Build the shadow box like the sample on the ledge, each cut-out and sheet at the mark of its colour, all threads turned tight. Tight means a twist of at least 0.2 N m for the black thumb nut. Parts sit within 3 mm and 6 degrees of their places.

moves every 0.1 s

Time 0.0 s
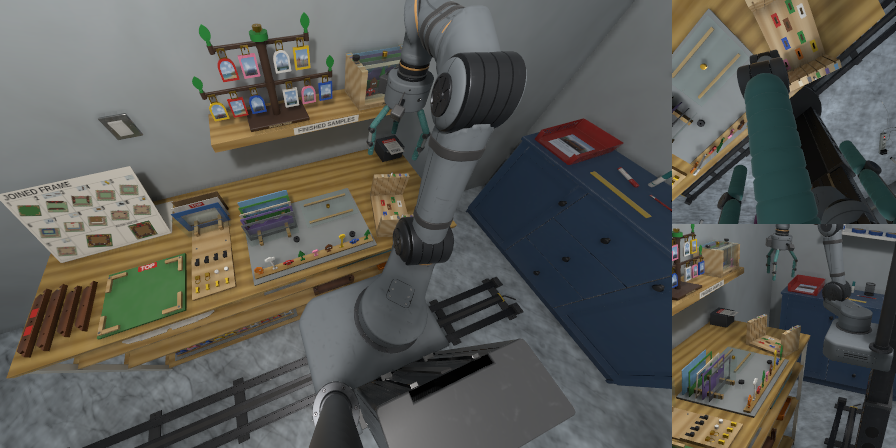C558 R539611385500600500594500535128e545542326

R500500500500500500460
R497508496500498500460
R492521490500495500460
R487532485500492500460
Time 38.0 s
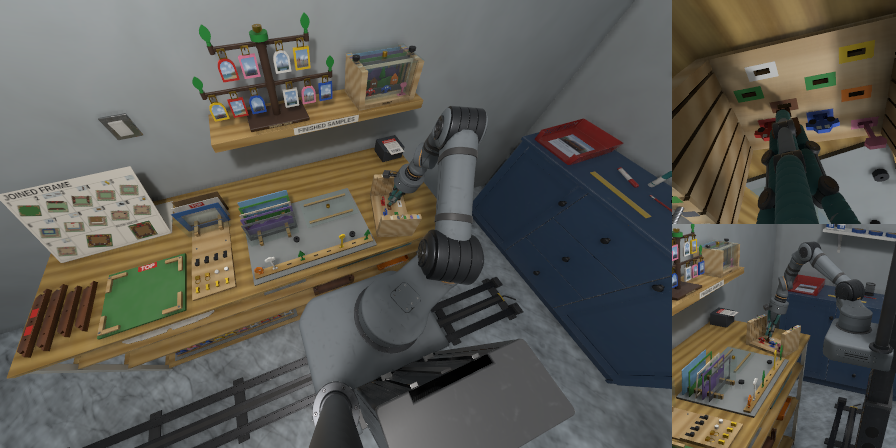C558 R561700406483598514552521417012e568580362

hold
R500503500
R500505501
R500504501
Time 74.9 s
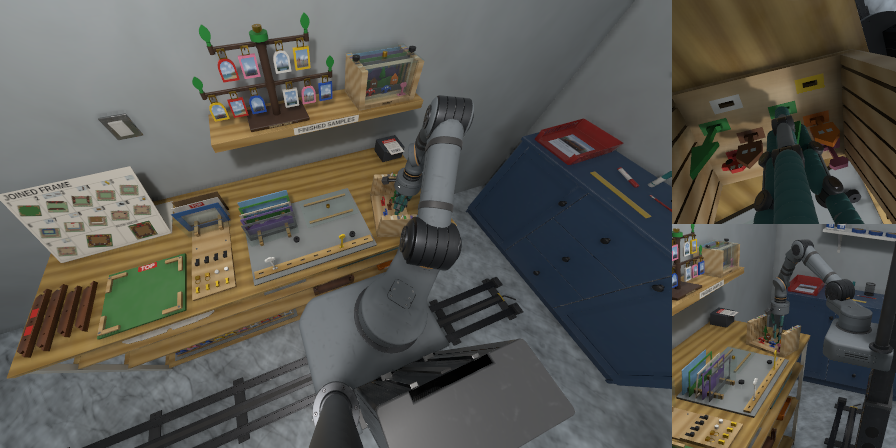C558 R566700396498600496555498416020e562577368

R500465499e499477482
R499461498500499500500
R493454496500494500500
R484450490500488500509
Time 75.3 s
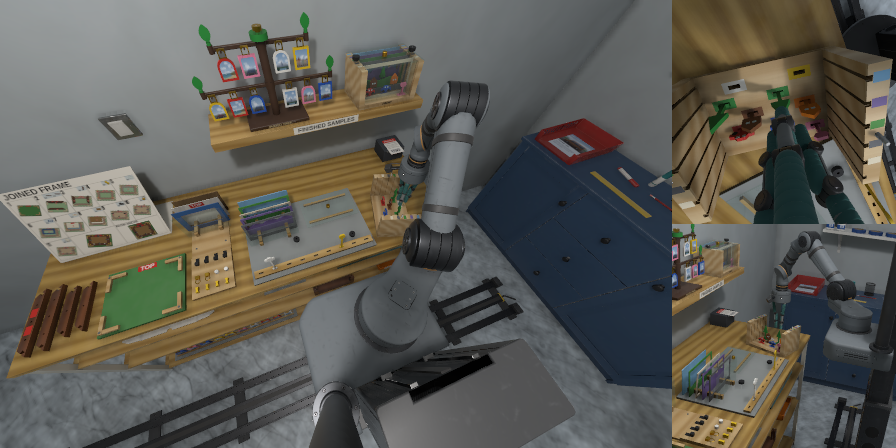C558 R565682395499600497558498418020e560565359

R470458480500475501500
R456473470500463501500
R448488465500456501500
R445497463500454501500
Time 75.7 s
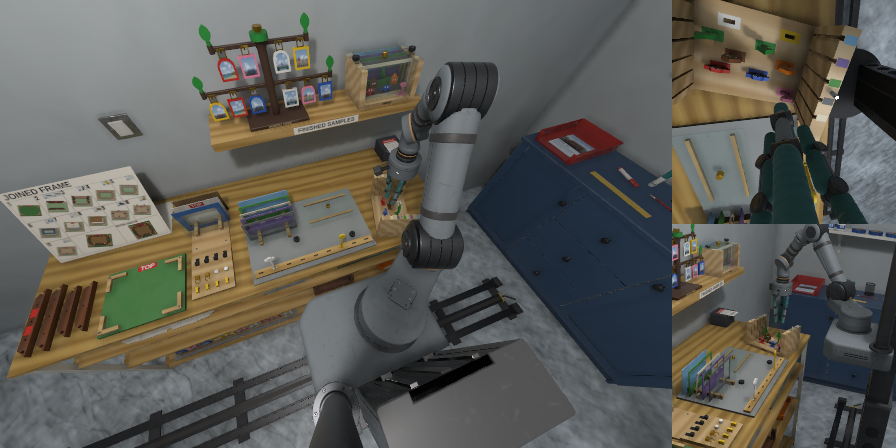C558 R549669384499600498589500455029e550552346

R445500463500454501500
R445500462500453501500
R445500462500454501500
R445502463500453501500e473495483
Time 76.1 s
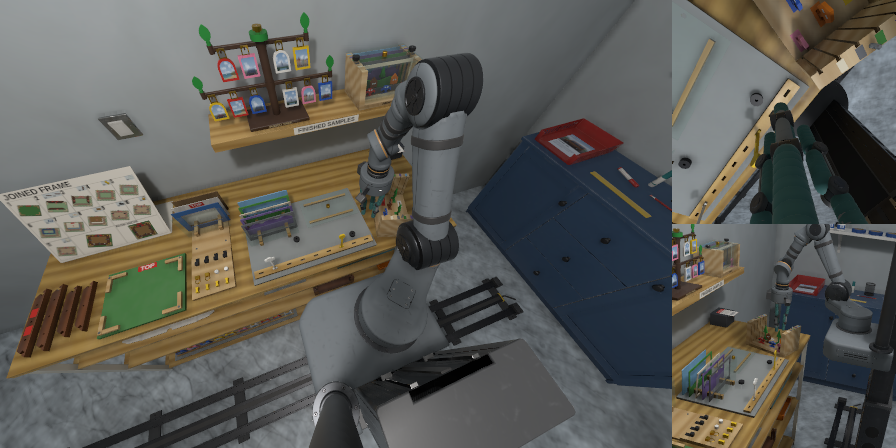C558 R526669368500600500597500522029e537547337

R446509464500454501500e473502487
R451517466500458501500e472510492
R465524475499470501500e474516501
R481527486499484501500e479518508
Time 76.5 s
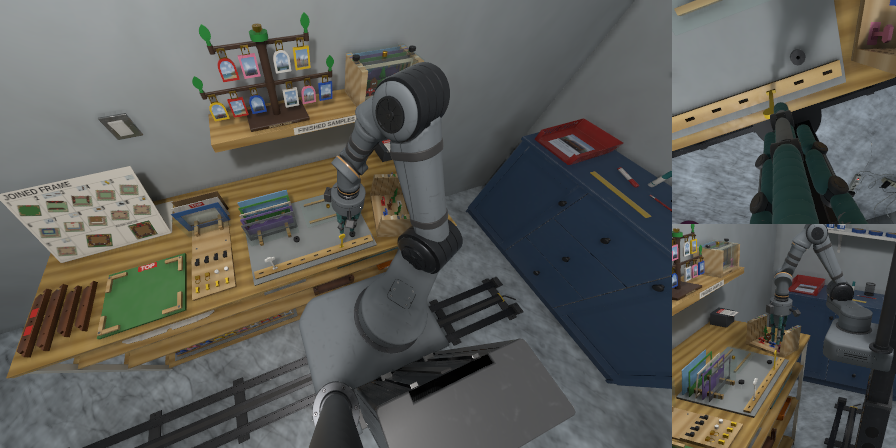C558 R506676354501600501568499573029e525550333

R492519495499493501500e487512508
hold
hold
R500500499
